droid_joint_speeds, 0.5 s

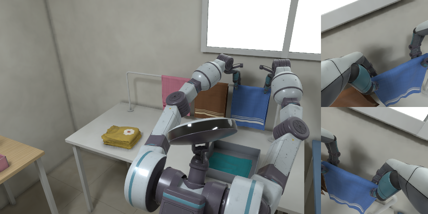R joints 134 14 -56 37 61 -75 22, 1082 -136 1171, 7 21 -98, 100 0 7, 11, tips 21 41 154, 30 74 156, 6 70 156. L joints 140 10 -78 34 78 -68 29, 1082 51 1169, 7 -21 -97, -100 -1 -7, 9, tips 21 -41 153, 30 -72 156, 6 -69 155. Torso joints 292. Base. Camera -554 -242 1816, 78 43 -44, 46 -88 -4

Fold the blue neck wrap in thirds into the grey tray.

[0.01, -0.01, 0.00, -0.01, 0.00, -0.01, -0.01, 1.00, 0.000, 0.000, 0.000, 0.000, 0.000, 0.000, 0.000, 0.000, 0.000, 0.02, -0.01, 0.01, -0.02, 0.00, -0.02, -0.01, 1.00, 0.000, 0.000, 0.000, 0.000, 0.000, 0.000, 0.000, 0.000, 0.000, 0.001, 0.000, 0.000, 0.000]
